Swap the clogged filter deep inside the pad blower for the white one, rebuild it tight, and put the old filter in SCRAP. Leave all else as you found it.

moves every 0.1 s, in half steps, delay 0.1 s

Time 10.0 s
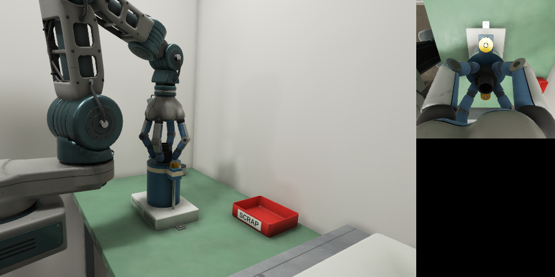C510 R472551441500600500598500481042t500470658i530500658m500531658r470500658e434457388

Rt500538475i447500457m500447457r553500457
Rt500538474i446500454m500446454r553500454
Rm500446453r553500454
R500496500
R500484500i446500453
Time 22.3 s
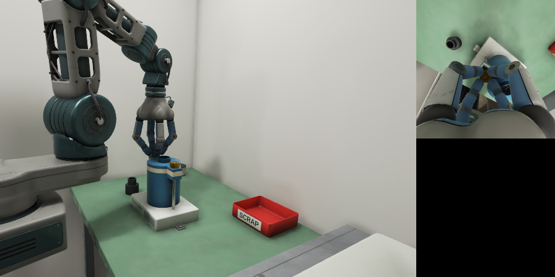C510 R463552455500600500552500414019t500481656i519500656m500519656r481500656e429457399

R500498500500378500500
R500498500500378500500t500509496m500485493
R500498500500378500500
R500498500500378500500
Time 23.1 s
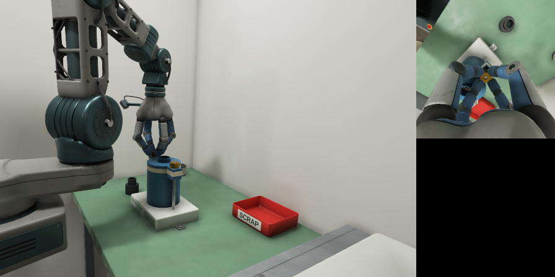C510 R463552455501600500574500567019t500481656i519500656m500519656r481500656e437457394

R500498500500378500500
R500498500500378500500
R500498500500378500500
R500498500500378500500
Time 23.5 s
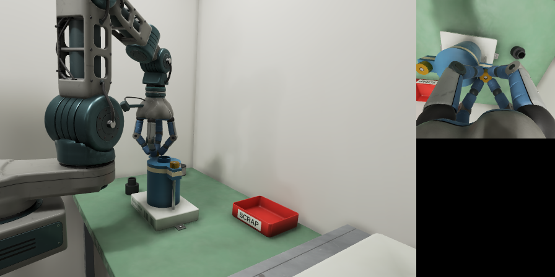C510 R464552455500600500494500600019t500481656i519500656m500519656r481500656e440457393

R500498500500378500500
R500498500500380500500
R500498500500380500500
R500498500500378500500
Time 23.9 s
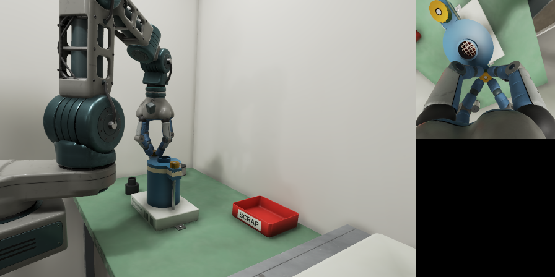C510 R464552455500600500419500559019t500481656i519500656m500519656r481500656e443457392

R500498500500378500500
R500498500500378500500i485499492r514499493
R500498500500382500500t500507497i489499494m500489494r510499495
R500498500500404500500t500502499i496500498m500496498r504500498
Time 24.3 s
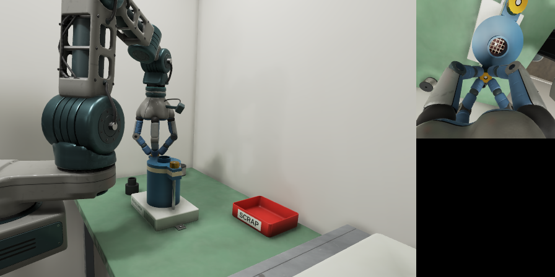C510 R464552455500600500401500485019t500481656i519500656m500519656r481500656e444457392

R500498500500430500500t500499500i501500500m500501500r499500500
R499498497500462500500t500497500i503500500m500503500r497500500
R499500497500486500500t500495500i505500500m500505500r495500500
R500500500t500492500i508500500m500507500r492500500
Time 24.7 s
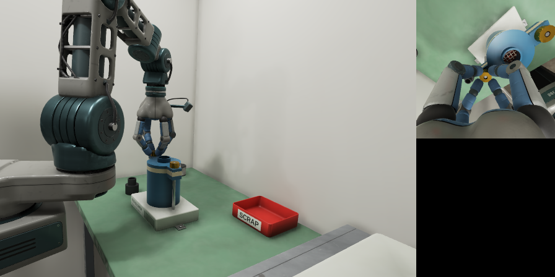C510 R463552455500600500423500437022t500480656i521500656m500521657r479500656e445457392

Rt500493501i506500501m500506501r493500501
R500500500i504500501
R500500500500506500500i502500501m500502501r498500501
R500500500500528500500
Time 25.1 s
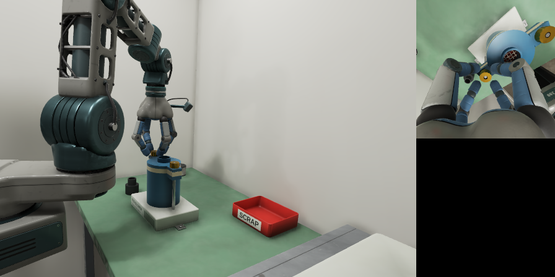C510 R463552455500600500423500436037t500472657i528500657m500527657r472500657e445457392

R500500500500554500500m500501500
R500500500500586500500m500501500
R500500500500608500500
R500500500500620500500e499500497
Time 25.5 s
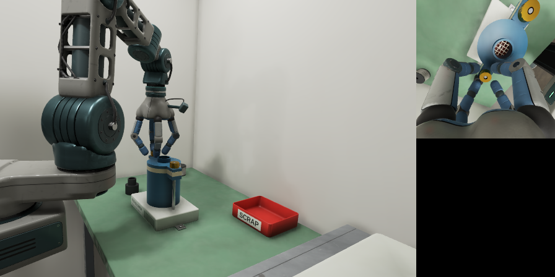C510 R464552455500600500402500478038t500471657i528500657m500528657r471500657e444457392

R500500500500622500500
R501500498500622500500
R500500500500620500500
R499500502500620500500
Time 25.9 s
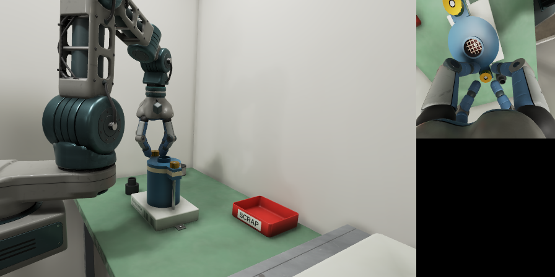C510 R463552455500600500421500562038t500471657i528500657m500529657r471500657e444457392

R500500500500622500500
R500500500500622500500
R500500500500622500500
R500500500500622500500
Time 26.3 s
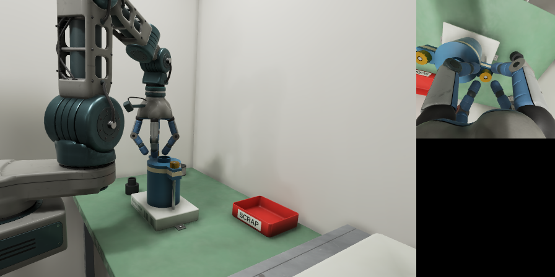C510 R463552455500600500498500600038t500471657i528500657m500529657r471500657e441457392

R500498500500620500500
R500500500499620502500
R500500500500622500500e491500505
R500500500500622500500
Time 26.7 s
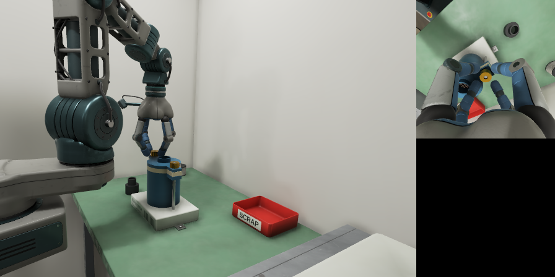C510 R463552455500600500568500573038t500471657i528500657m500529657r471500657e438457394

R500500500500622500500
R500500500500620500500
R500500500500620500500
R501498498500622500500
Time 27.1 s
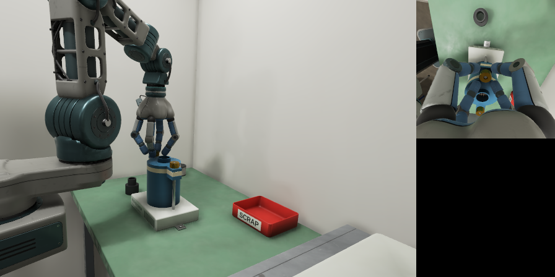C510 R464552455500600500598500482038t500471657i528500657m500529657r471500657e435457396

R498500499500622500500
R498500499501622498500
R500500500501620498500t500507500i493500500m500493500r507500500
R500500500500620500500t500512500i489500500m500488500r511500500e481500514
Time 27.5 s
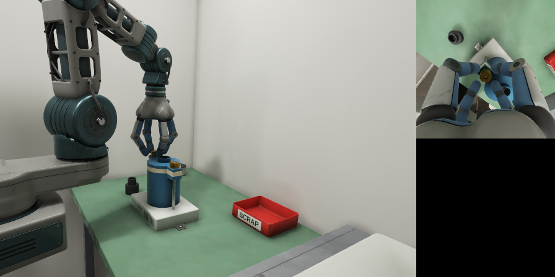C510 R463552455500600500548500412038t500471657i528500657m500529657r471500657e430457398

R500500500500616500500t500502499i498500499m500498499r502500499
R500500500500594500500t500504498i492500497m500492497r508500497
R500500500500562500500t500508496i487500494m500487494r513500494
R500500500500508500500t500513495i481500492m500481492r519500492
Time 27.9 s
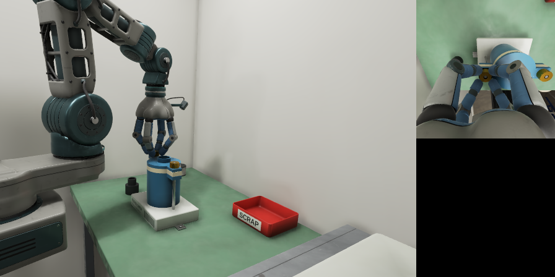C510 R463552455500600500475500403023t500479656i521500656m500520656r480500656e425457401

R500498500500458500500i482500492
R500498500500414500500t500509496i485500493m500486493r514500494
R500500500500390500500t500508497i487500494m500488494r512500495
R500500500500380500500t500509496i485500492m500486493r514500493e529500482
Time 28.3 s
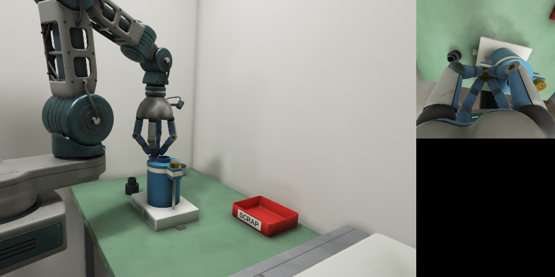C510 R463552455500600500512500401019t500481656i519500657m500518656r482500656e427457400

R500500500500378500500t500510496i483500492m500484492r516500492
R500500500500378500500
R500500500500378500500i483500491
R500500500500378500500t500510495
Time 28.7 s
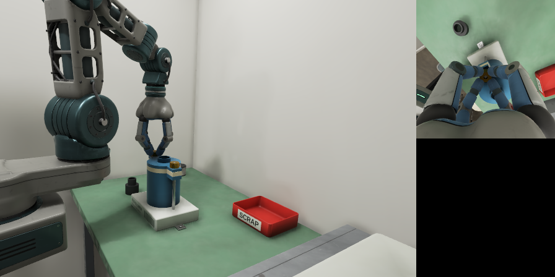C510 R463552455500600500585500447018t500481656i519500657m500519656r482500656e432457397

R500500500500378500500
R500500500500380500500
R500500500499380502500
R500500500499378502500
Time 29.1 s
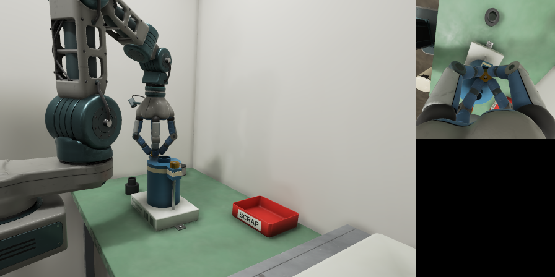C510 R464552455500600500595500532018t500481656i519500657m500519656r482500656e436457395

R500500500500378500500
R498500499500378500500
R498500499500378500500
R500500500500378500500
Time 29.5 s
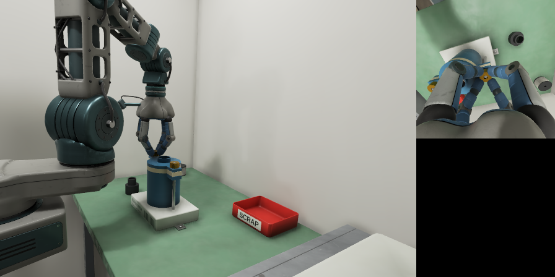C510 R464552455500600500535500594018t500481656i519500657m500518656r482500656e439457393

R500500500500380500500
R500500500500380500500
R500500500500378500500
R500500500500378500500
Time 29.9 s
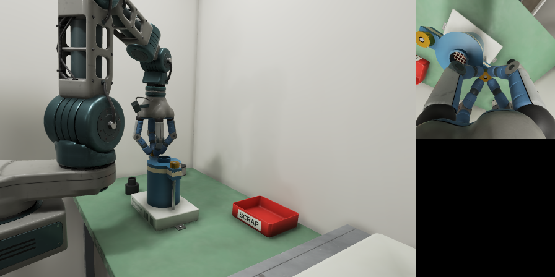C510 R464552455500600500450500587018t500481656i519500657m500518656r482500656e442457392

R501500498500378500500
R501500498500378500500
R500500500500378500500
R500500500500380500500
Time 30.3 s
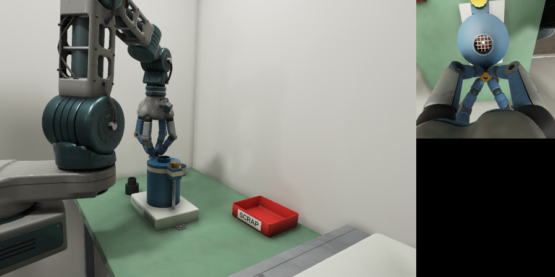C510 R463551455500600500401500516018t500481656i519500657m500518656r482500656e444457392

R501500498500384500500t500507497i488500494m500488494r511500494
R500500500501406498500t500502499i496500498m500497498r503500498
R500500500501432498500t500499500i501500500m500501500r499500500
R500500500500464500500t500497500i503500500m500503500r497500500
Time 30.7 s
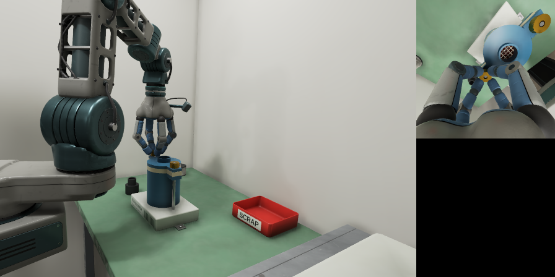C510 R463551455500600500417500444020t500480656i520500657m500519656r481500656e445458391

Rt500495500i506500500m500506500r495500500
Rt500491500i509500500m500509500r491500500
Rt500493501i507500501m500507501r493500501
hold
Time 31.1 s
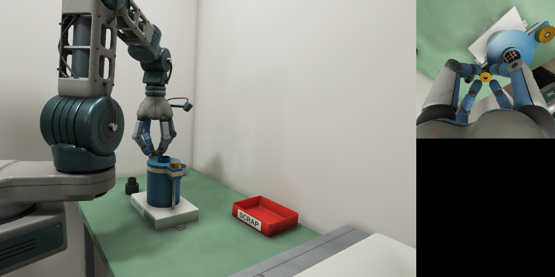C510 R463551455500600500423500436030t500475657i525500657m500524657r476500656e445458391

R500500500500506500500
R500500500500526500500
R500500500500554500500
R500500500500586500500r499500500
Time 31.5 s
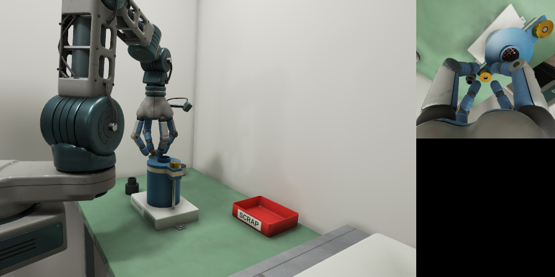C510 R463551455500600500416500446038t500471657i529500658m500528657r472500657e445458391

R500500500500610500500
R500500500500620500500
R500500500500620500500e500500500
R500498500500620500500
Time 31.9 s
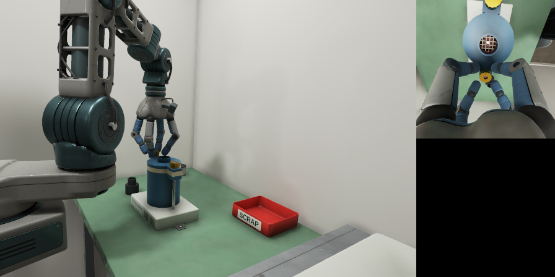C510 R463552455500600500401500511038t500471657i529500658m500528657r471500657e444457392

R501498498500622500500
R500500500500622500500
R499502502500622500500
R500500500500622500500
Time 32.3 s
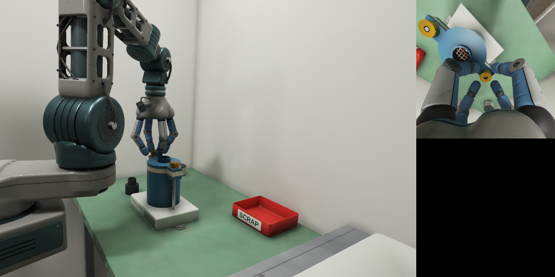C510 R463551455500600500455500589038t500471657i529500658m500528657r471500657e443457392

R500500500500622500500
R500500500499620502500
R500500500500620500500
R500500500500622500500
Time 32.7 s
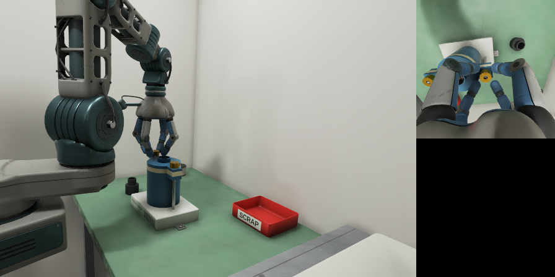C510 R464551455500600500541500591038t500471657i529500658m500528657r471500657e440457393

R500500500500622500500
R500500500500620500500
R500500500500620500500e488500503
R500500500500622500500
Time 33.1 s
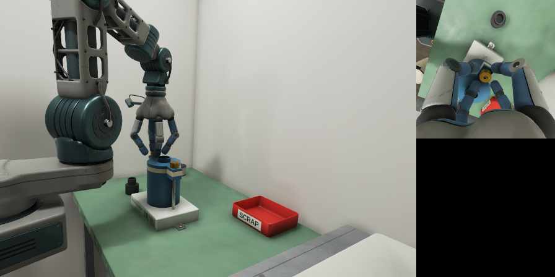C510 R463552455500600500597500526038t500471657i529500658m500528657r471500657e437457395

R501498498500622500500
R500500500500622500500
R500500500500622500500
R500500500500620500500
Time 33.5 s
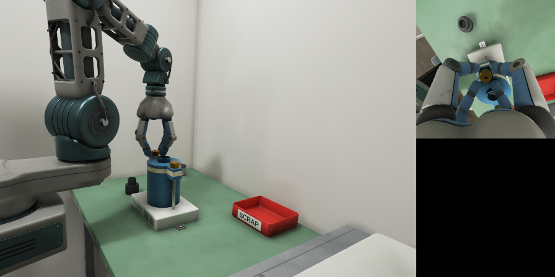C510 R463551455500600500587500451038t500471657i529500658m500528657r471500657e433457396

R500500500501620498500t500507500i492500500m500493500r507500500
R498500499501622498500t500512500i488500500m500489500r511500500e480500511
R498500499500616500500t500509500i492500500m500492500r509500500
R500500500500594500500t500504499i493500498m500493498r506500498
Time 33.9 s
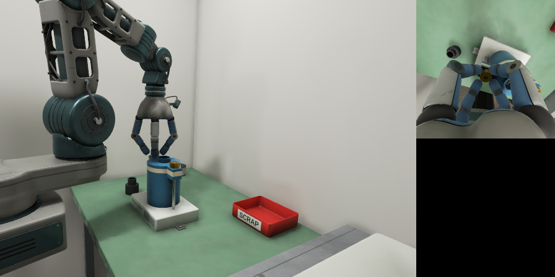C510 R463551455500600500506500400024t500479658i521500658m500522658r478500657e428457399

R500500500498562499500t500507496i488500494m500488494r511500495
R500500500500508500500t500511494i482500490m500482491r516500491
R500498500500456500500
R500498500500414500500m500484492
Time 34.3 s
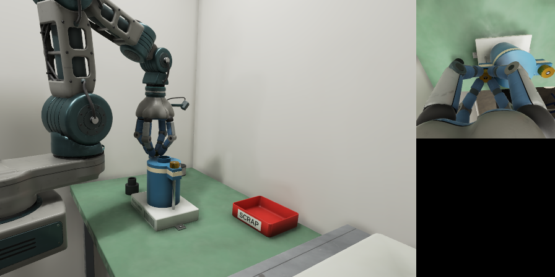C510 R463552455500600500478500402018t500481657i519500657m500518657r482500656e425457401

R500498500500390500500r514500493
R500496500500380500500
R500498500500378500500
R500498500500378500500e529500482
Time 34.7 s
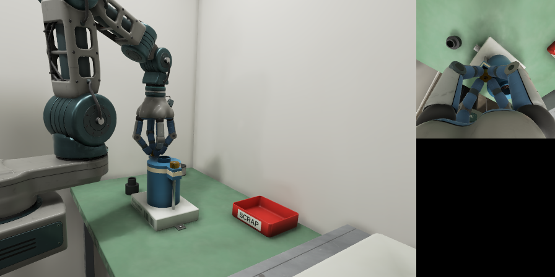C510 R463552455500600500544500410018t500481656i519500657m500518657r482500656e429457398

R500496500500378500500
R500496500499380502500
R500498500499380502500
R500498500500378500500
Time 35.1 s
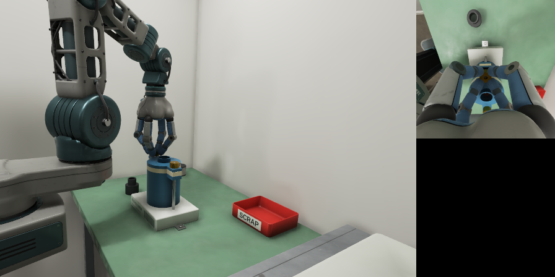C510 R464552455500600500597499477018t500481656i519500657m500518657r482500656e435457395

R500496500502378501500
R500496500500378500500
R500498500500378500500
R498498499500380500500
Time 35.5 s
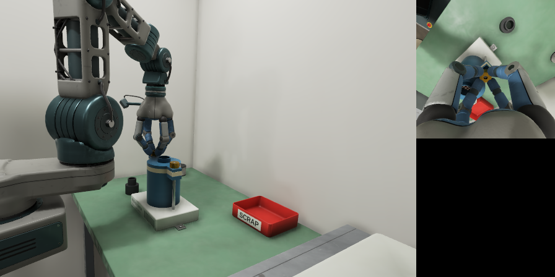C510 R464552455500600500572500570018t500481656i519500657m500518657r482500656e438457394

R500498500499380502500
R500498500500378500500
R498498499500378500500
R498498499500378500500
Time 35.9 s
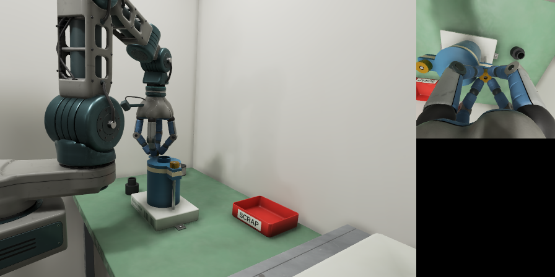C510 R464552455500600500492500600018t500481656i519500657m500518657r482500656e441457393

R500498500498378499500
R501500498500378500500
R501500498500380500500
R500500500500380500500
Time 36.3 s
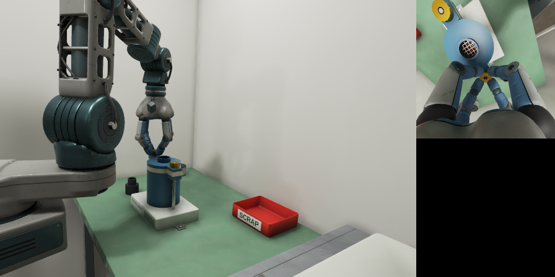C510 R463551455500600500418500557018t500481656i519500657m500518657r482500656e443457392

R500498500500378500500
R500498500500378500500
R501498498500384500500
R500496500500406500500
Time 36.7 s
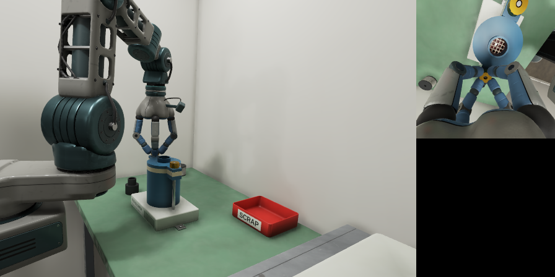C510 R463551455500600500402500483018t500481656i519500657m500518657r482500656e445457391

R500494500500432500500
R500496500500464500500
hold
hold
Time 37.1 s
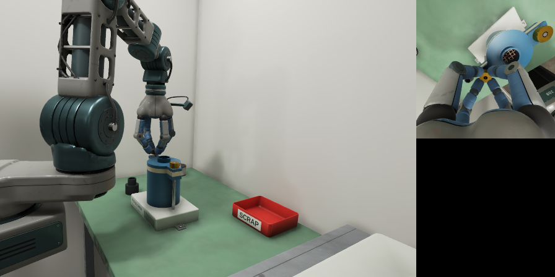C510 R463550455500600499423499436018t500481656i519500657m500518657r482500656e445458391

R500496500
R500484500
R497472501502504501500
R488468503500520500500i484499491m501484491r514499493
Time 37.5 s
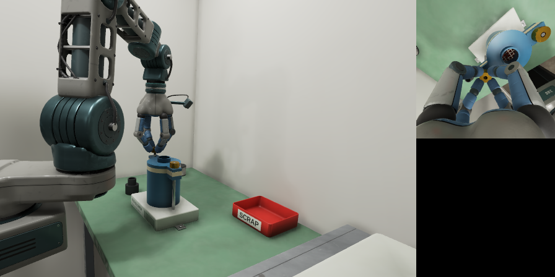C510 R463548455500600500423500436018t500481656i519500657m500518657r482500656e445457391

R475474509500542500500i484499491m501484491r514499493
R455494518500570500500i484499491m501484491r514499493
R440518522500594500500i484499492m501484492r514499493
R431536525500606500500i484499492m501484492r514499493
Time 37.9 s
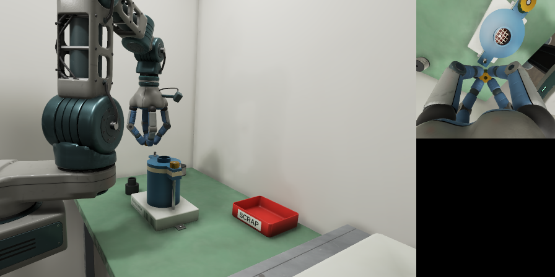C510 R457545457500600500405500469018t500481656i519500656m500518656r482500656e443457390

R430546527500612500500i484498492m501484492r514498493
R429550524500614500500i484498492m501484492r514498493e491502542
R429550524499614502500i484498491m501484491r514498493
R429550524501614503500i484498491m501484491r514498493
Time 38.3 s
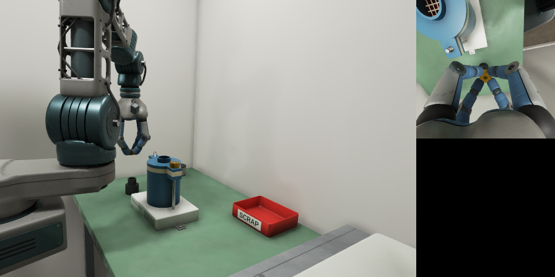C510 R443554462501600500408501539018t500481656i519500657m500518656r482500656e440457397

R430550526502614501500i484498491m501484491r514498493
R430552527500614500500i484498492m501484492r514498493
R431556525500614500500i484498492m501484492r514498493
R431566523502614501500i484498492m501484492r514498493
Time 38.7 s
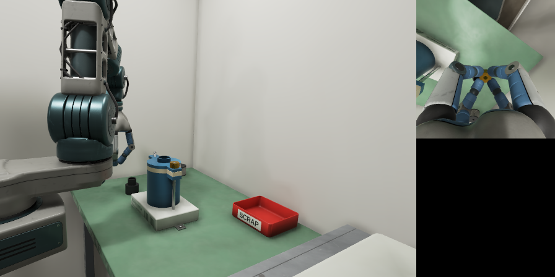C510 R428565467501600500466500594018t500481656i519500656m500518656r482500656e435458409

R434576522502608501500i484498492m501484492r514498493
R449584517502584501500i484498492m501484492r514498493
R467586512502554501500i484498492m501484491r514498493
R485566504501528503500i484498492m501484491r514498493
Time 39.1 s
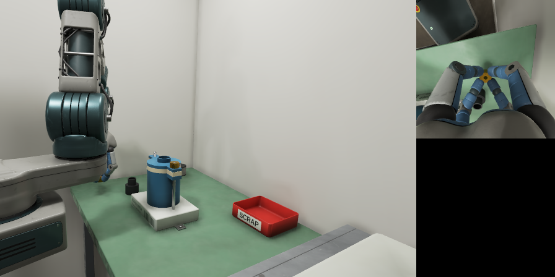C510 R415581471501600499539500592018t500481656i519500657m500518656r482500656e426461426

R497540501t500507497i488498494m501488494r510498495
R502520501t500502499i496499498m500496498r504499498
R500510500t500499500i501500500m500501500r499500500
Rt500497500i503500500m500503500r497500500
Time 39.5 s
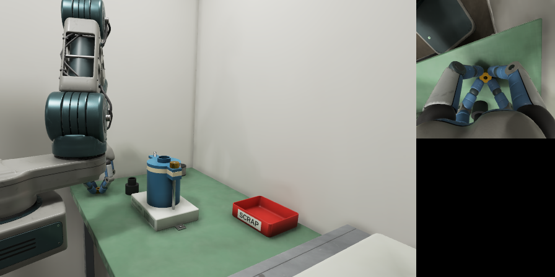C510 R413591472500600500550500587019t500481657i519500657m500519657r481500656e423465435

Rt500495500i505500500m500505500r495500500
Rt500492500i508500500m500509500r491500500
Rr493500501
Rt500496501m500505501r495500501
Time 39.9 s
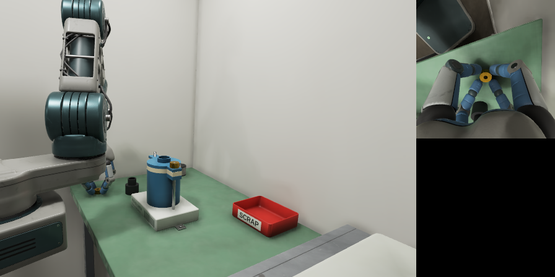C510 R413591472500600500550500587032t500474657i526500657m500525657r475500656e422465435

R502496501
R502482501
R503464499501502498500
R510434491501514498500
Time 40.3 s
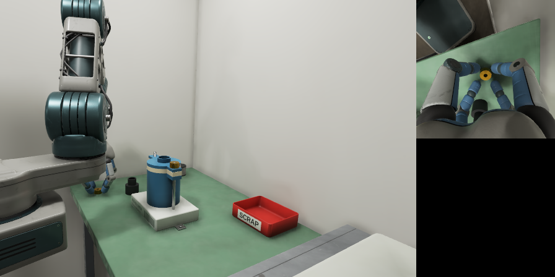C510 R413589472500600500550500587038t500471658i529500657m500529658r472500657e423464434

R522410483500530500500
R545400471499554502500
R564404458498578499500
R579416449498596499500
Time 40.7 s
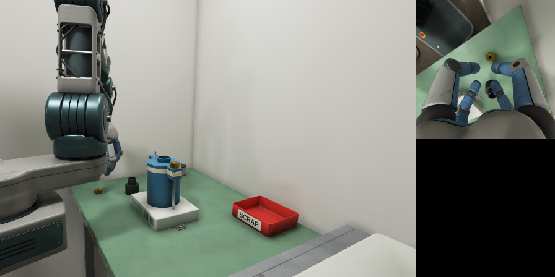C510 R420570468500600501572500569038t500471658i529500657m500529658r472500657e428458417

R585426443498606499500e530498393
R593434440497614501500
R597440437497618501500
R594444438498618499500
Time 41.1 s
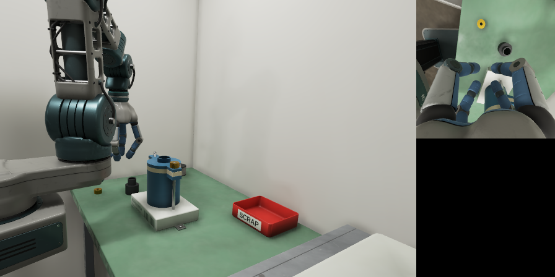C510 R438555456499600500600501499038t500471658i529500657m500529658r472500657e435457394

R594444438498618499500
R596446439498618499500
R596450439498618499500
R594458438498618499500e483502484
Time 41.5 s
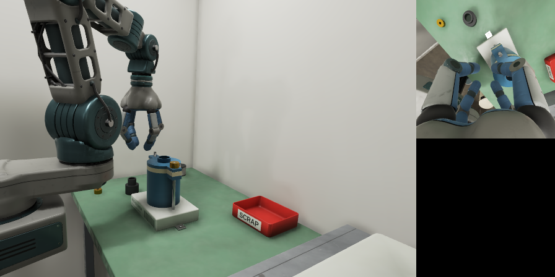C510 R458543443499600500565501424038t500471658i529500657m500529658r472500657e431459380

R591470439498616499500
R585492443498604499500
R570516454498588499500
R548546470498560499500
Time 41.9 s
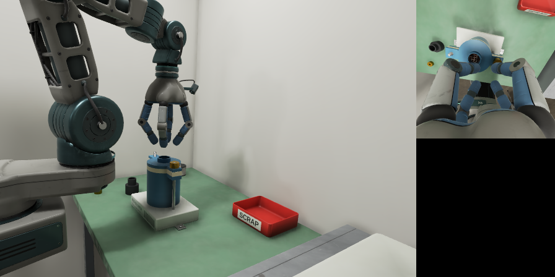C510 R476539431499600500492500400038t500471658i529500657m500529658r472500657e428459379

R527562483499532497500
R511558494499512497500
R503542499
R500522500
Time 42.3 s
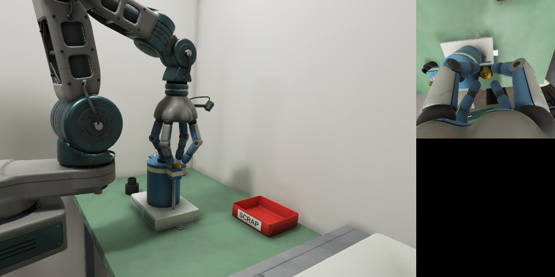C510 R481550428500600500470500405038t500471658i529500657m500529658r472500657e431458384

hold
hold
Rt500502500m500499500r501500500
Rt500512500i489500500m500488500r511500500
